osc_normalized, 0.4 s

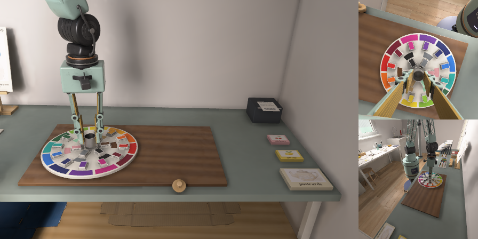R 576 28 74, 0 0 -100, -74 67 0, 37. Base. Camera 68 -699 566, 72 53 -45, 61 -79 5

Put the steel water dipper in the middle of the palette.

[0.001, -0.006, -0.038, 0.000, 0.000, 0.000, 0.70, 0.000, 0.000, 0.000]
